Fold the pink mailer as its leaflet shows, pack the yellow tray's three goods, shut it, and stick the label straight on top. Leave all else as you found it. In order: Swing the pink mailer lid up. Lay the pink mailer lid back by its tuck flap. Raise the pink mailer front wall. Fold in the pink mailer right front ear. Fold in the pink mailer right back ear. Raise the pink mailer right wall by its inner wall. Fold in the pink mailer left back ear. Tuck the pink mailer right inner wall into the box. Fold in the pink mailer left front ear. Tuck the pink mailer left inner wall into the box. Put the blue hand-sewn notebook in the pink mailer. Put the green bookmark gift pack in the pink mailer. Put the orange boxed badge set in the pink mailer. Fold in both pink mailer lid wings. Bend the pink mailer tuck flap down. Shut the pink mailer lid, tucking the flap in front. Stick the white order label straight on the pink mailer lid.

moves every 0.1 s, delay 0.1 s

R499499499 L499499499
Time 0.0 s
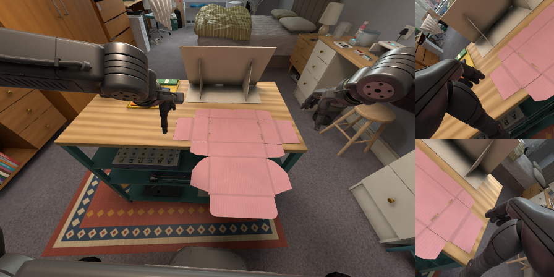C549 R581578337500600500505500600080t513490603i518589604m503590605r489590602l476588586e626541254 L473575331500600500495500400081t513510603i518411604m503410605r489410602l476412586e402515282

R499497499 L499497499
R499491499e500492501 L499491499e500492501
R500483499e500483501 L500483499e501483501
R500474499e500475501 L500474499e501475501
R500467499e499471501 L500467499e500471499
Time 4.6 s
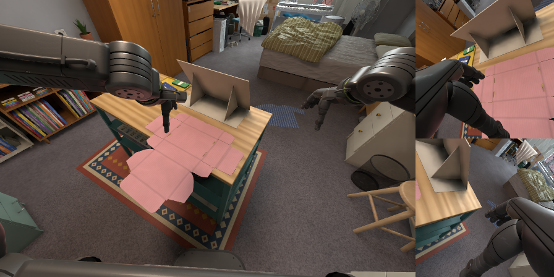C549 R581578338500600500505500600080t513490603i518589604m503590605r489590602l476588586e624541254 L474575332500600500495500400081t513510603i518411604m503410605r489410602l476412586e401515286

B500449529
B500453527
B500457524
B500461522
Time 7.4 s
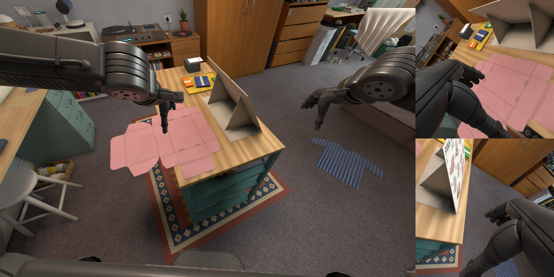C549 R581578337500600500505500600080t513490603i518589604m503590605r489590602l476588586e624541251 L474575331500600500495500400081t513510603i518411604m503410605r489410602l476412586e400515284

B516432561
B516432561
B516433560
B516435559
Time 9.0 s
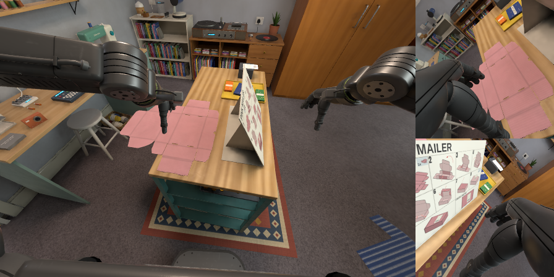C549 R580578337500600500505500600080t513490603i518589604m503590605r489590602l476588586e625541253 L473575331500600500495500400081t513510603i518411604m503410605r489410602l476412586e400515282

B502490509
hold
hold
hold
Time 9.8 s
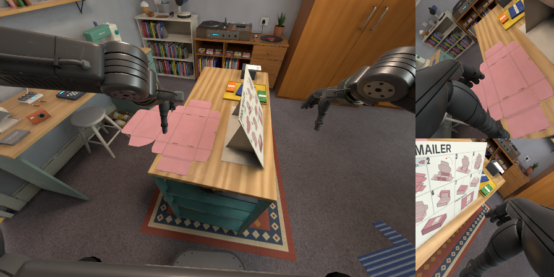C549 R581578337500600500505500600080t513490603i518589604m503590605r489590602l476588586e626541254 L473575331500600500495500400081t513510603i518411604m503410605r489410602l476412586e402515282

hold
hold
B500501499
B499505495
B497512490
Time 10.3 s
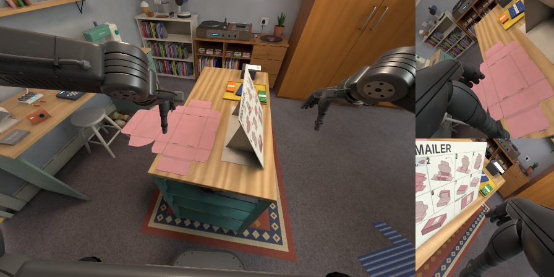C549 R581578337500600500505500600080t513490603i518589604m503590605r489590602l476588586e626541254 L473575331500600500495500400081t513510603i518411604m503410605r489410602l476412586e402515282

B496519485
B495525480
B494530475
B493536470
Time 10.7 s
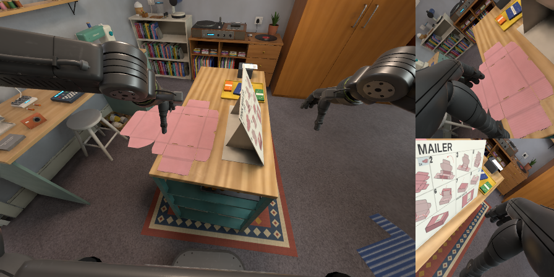C549 R580578337500600500505500600080t513490603i518589604m503590605r489590602l476588586e626541254 L473575331500600500495500400081t513510603i518411604m503410605r489410602l476412586e400515282

B492541466
B492546462
B491551458
B490556454
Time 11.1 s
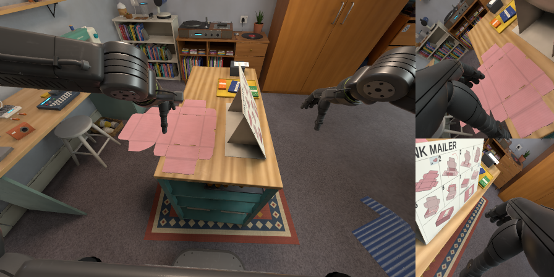C549 R580578337500600500505500600080t513490603i518589604m503590605r489590602l476588586e626541254 L473575331500600500495500400081t513510603i518411604m503410605r489410602l476412586e401515282

B489560450
B489564448
B489567445
B489569443
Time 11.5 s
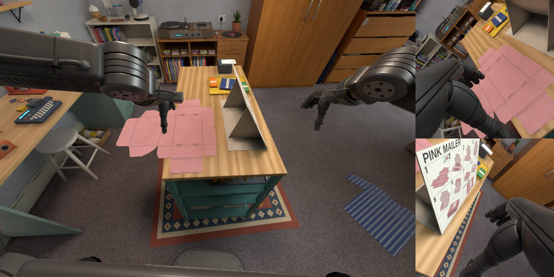C549 R580578337500600500505500600080t513490603i518589604m503590605r489590602l476588586e626541255 L473575331500600500495500400081t513510603i518411604m503410605r489410602l476412586e401515282

B489570442
B488572441
B488573440
B488573439
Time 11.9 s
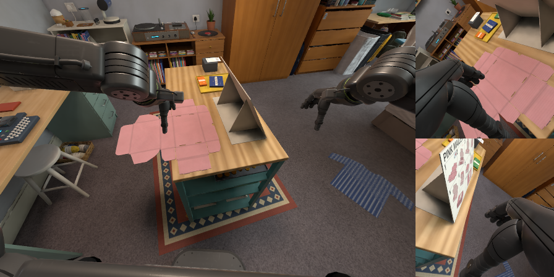C549 R581578338500600500505500600080t513490603i518589604m503590605r489590602l476588586e626541254 L473575331500600500495500400081t513510603i518411604m503410605r489410602l476412586e401515282

B488573440
B488573440
B488571441
B489569443
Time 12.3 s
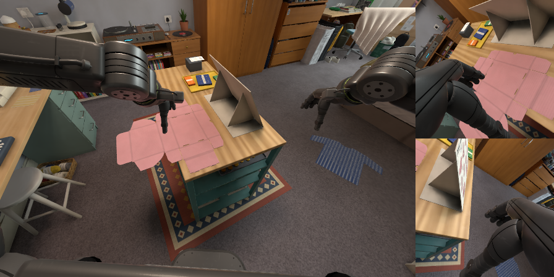C549 R581578338500600500505500600080t513490603i518589604m503590605r489590602l476588586e626541255 L473575331500600500495500400081t513510603i518411604m503410605r489410602l476412586e402515282

B489566446
B489563448
B490560450
B491557453
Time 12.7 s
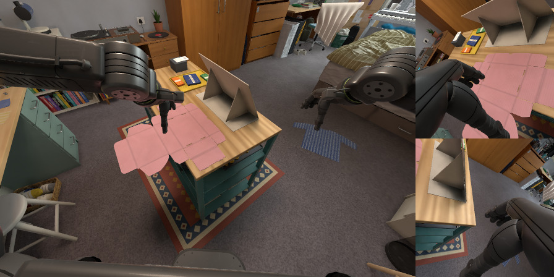C549 R581578338500600500505500600080t513490603i518589604m503590605r489590602l476588586e627541255 L473575331500600500495500400081t513510603i518411604m503410605r489410602l476412586e402515283

B492552457
B492547462
B493542466
B493536470
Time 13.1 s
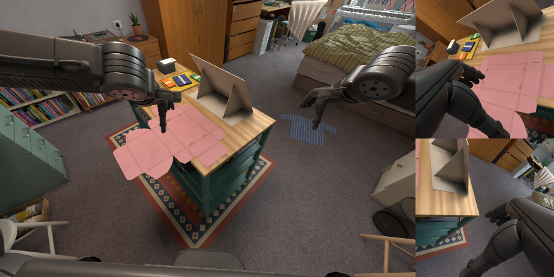C549 R580578338501600500505500600080t513490603i518589604m503590605r489590602l476588586e627540256 L473575332500600499495499400081t513510603i518411604m503410605r489410602l476412586e402516282

B493530474
B494524479
B495518485
B497512491
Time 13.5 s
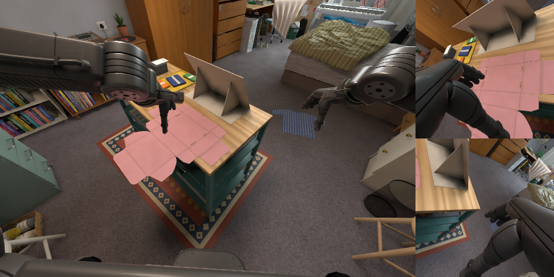C549 R581578337500600500505500600080t513490603i518589604m503590605r489590602l476588586e626541255 L473574331500600500495500400081t513510603i518411604m503410605r489410602l476412586e401515283

B499506495
B500504497
B501508494
B502516488
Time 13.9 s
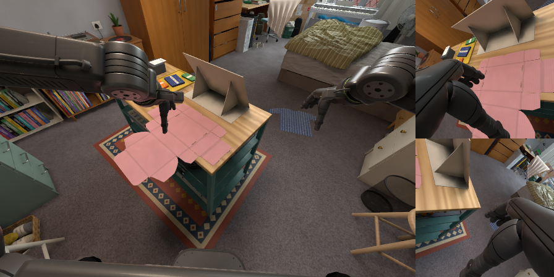C549 R581578337500600500505500600080t513490603i518589604m503590605r489590602l476588586e627541254 L473575331500600500495500400081t513510603i518411604m503410605r489410602l476412586e402515282

B503525481
B504533475
B505540470
B506546466
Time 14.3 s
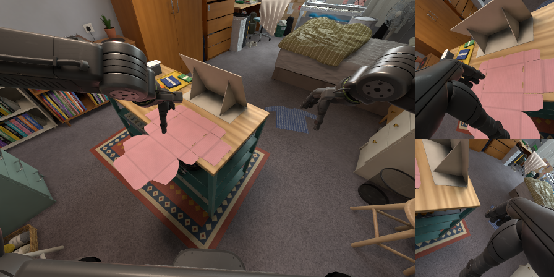C549 R580578338500600500505500600080t513490603i518589604m503590605r489590602l476588586e625541255 L473575331500600500495500400081t513510603i518411604m503410605r489410602l476412586e400515282

B507552461
B508557457
B509561453
B510565451
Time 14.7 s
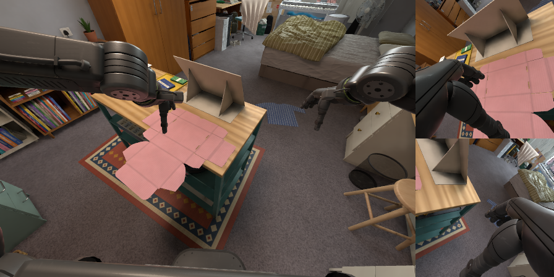C549 R580578338500600500505500600080t513490603i518589604m503590605r489590602l476588586e626541255 L473575331500600500495500400081t513510603i518411604m503410605r489410602l476412586e401515282

B510568449
B510570447
B511573448
B511573447
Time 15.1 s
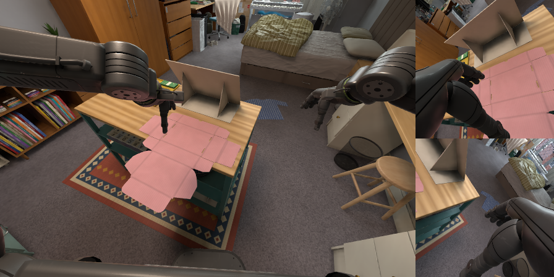C549 R581577338500600501505499600080t513490603i518589604m503590605r489590602l476588586e628541257 L474574332500600500495500400081t513510603i518411604m503410605r489410602l476412586e404515285

B511570447
B511568447
B510565449
B508562453
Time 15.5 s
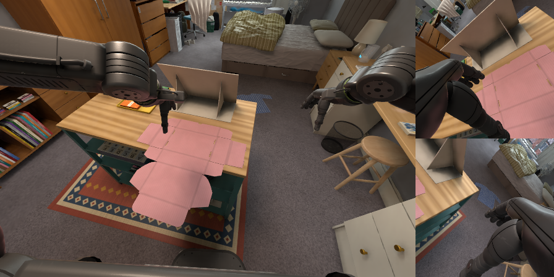C549 R581579337500600499505501600080t513490603i518589604m503590605r489590602l476588586e626541253 L473575331500600499495499400081t513510603i518411604m503410605r489410602l476412586e401515281

B507558457
B507553460
B507546464
B506540469
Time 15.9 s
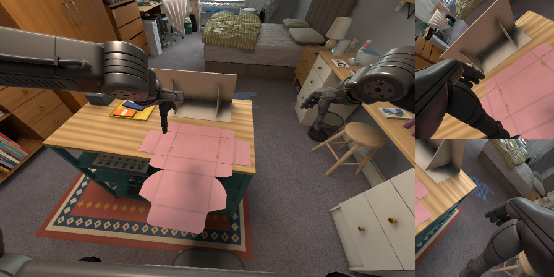C549 R581578338500600500505500600080t513490603i518589604m503590605r489590602l476588586e627541255 L473575331500600500495500400081t513510603i518411604m503410605r489410602l476412586e402515283

B504533475
B503526481
B502518487
B501510492
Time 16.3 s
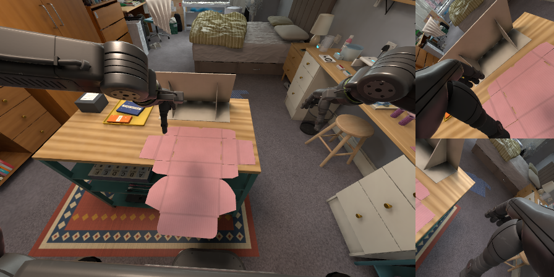C549 R581578337500600500505500600080t513490603i518589604m503590605r489590602l476588586e627541254 L473575331500600500495500400081t513510603i518411604m503410605r489410602l476412586e402515282

hold
hold
hold
hold
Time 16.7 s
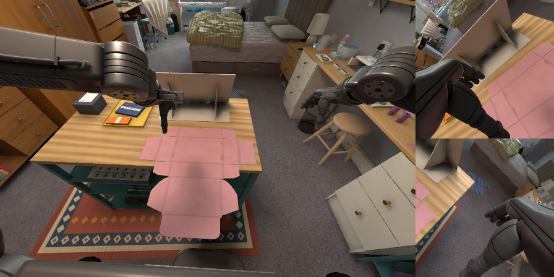C549 R581578337500600500505500600080t513490603i518589604m503590605r489590602l476588586e627541254 L473575331500600500495500400081t513510603i518411604m503410605r489410602l476412586e402515282

hold
hold
hold
hold
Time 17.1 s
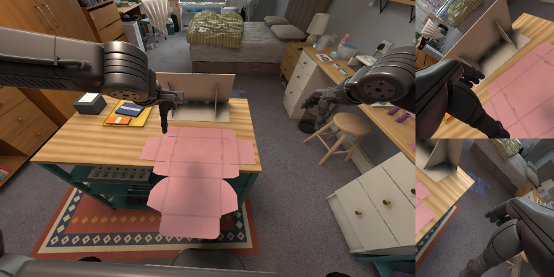C549 R581578337500600500505500600080t513490603i518589604m503590605r489590602l476588586e627541254 L473575331500600500495500400081t513510603i518411604m503410605r489410602l476412586e402515282

hold
Lt500502499i500497498m500499499
Lt500509496i500490495m500493497r500497498l500499499
Lt500515491i500482489m500488493r500492496l499494496
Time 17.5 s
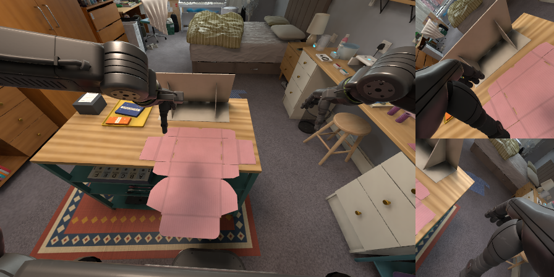C549 R581578337500600500505500600080t513490603i518589604m503590605r489590602l476588586e626541254 L473575331500600500495500400081t513511603i518411604m503410605r489410602l476412586e402515282

Lt499516489i500484489m500486491r500484490l499489491
Lt499512490i500491492m500486489r500483488l499486488
Lt500507493i500494494m500490492l498487487
Lm500494495r500493494
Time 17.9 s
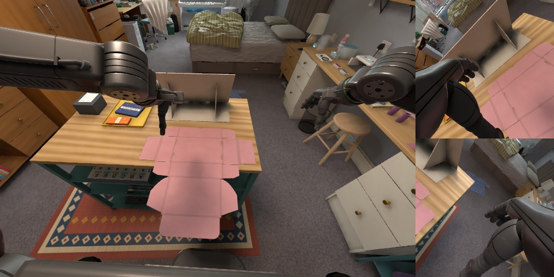C549 R581578337500600500505500600080t513490603i518589604m503590605r489590602l476588586e626541254 L473575331500600500495500400081t512528593i518394593m503396596r489396593l476404579e402515282

hold
hold
Rt500498499i500503498m500501499
Rt500491496i500510495m500507497r500504498l500501499
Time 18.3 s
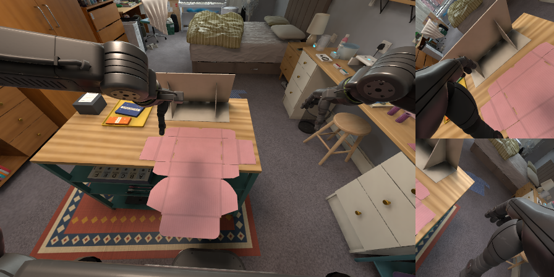C549 R581578337500600500505500600080t513490603i518589604m503590605r489590602l476588586e626541254 L473575331500600500495500400081t513531589i518390589m503390591r489389588l474395570e402515282

Rt499485491i500515491m500513492r500509495l499506496
Rt499483489i500517488m500517489r500517489l499511491
Rt498487490i500513490m500512491r500517488l499514488
Rt498493493m500509492l498513487
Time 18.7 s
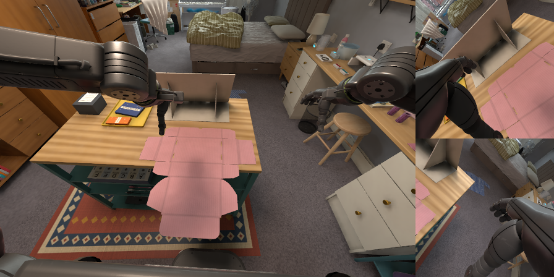C549 R581578337500600500505500600080t512474594i518605594m503604596r489602595l476594581e626541254 L473575331500600500495500400081t513531589i518390589m503390591r489389588l474395570e402515282

Ri500503497m500505496r500506495
hold
R499501498500499500500t503499499 L499500500500501500500
R495511492502493501500 L494508505500507500500
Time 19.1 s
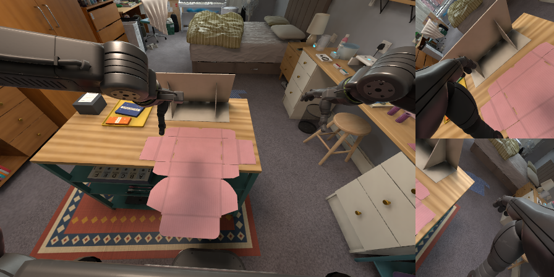C549 R581578337500600500505500600080t510469589i518610590m503611591r489611588l474605570e626541254 L473575331500600500495500400081t513531589i518390589m503390591r489389588l474395570e402515282

R490524484504486503500t502500500 L489517512500515500500
R487535477506480504500 L484524517500521500500
R485540474507477504500 L482527520500524500500
R484542473508476504500 L482528520501525500500
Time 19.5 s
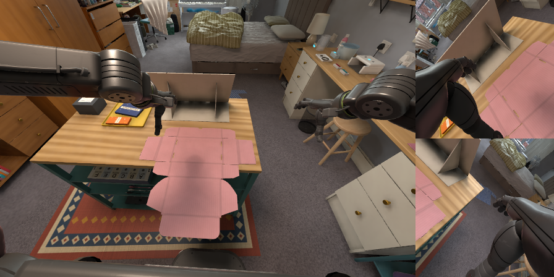C549 R578586333497600504490496599080t513469589i518610590m503611591r489611588l474605570e628545250 L470580335499600499479499402081t513531589i518390589m503390591r489389588l474395570e398520282

R484542473507476505500 L482529521501525500500
R484542474507476505500 L482529521501525499500
R485543474507476505500 L481529521500525499500e488529500
R485543474507476505500 L481529521500525500500
